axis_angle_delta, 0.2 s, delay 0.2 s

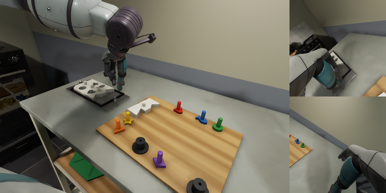R 383 -624 231, 0 0 -100, 94 -34 0, 119, tips 21 -14 152, 30 130 154, 6 130 155. L 678 -15 88, 1 0 -100, -56 -83 -1, 13, tips 22 -35 153, 23 -81 155, 9 -54 93. Camera 175 -281 362, 83 24 -51, 29 -96 3

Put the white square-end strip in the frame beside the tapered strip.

right position: 0.0 0.1 0.0; rotation: 0.30 -0.93 0.22 0.1; thumb: 0.0 0.0 0.0; index: 0.0 0.0 0.0; middle: 0.0 0.0 0.0
left position: -2.3 -9.6 -0.5; rotation: -0.09 0.22 0.97 3.3; gripper: 1.3; thumb: 0.0 0.1 0.0; index: 0.0 0.0 0.0; middle: 0.0 0.0 -0.1
